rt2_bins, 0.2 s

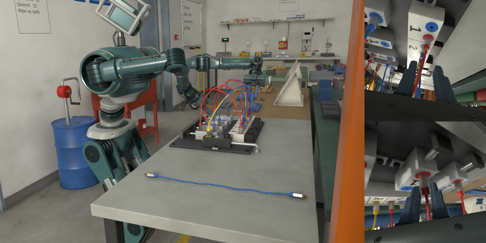R 394 217 88, 51 46 -73, -68 73 -1, 17. L 593 344 160, -2 -63 -78, 100 -2 -1, 28. Base. Camera 794 -1314 469, -33 91 -26, 94 33 -3

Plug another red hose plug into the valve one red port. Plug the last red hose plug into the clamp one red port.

0 128 128 128 128 128 128 189 128 128 128 128 128 128 191 128 128 128
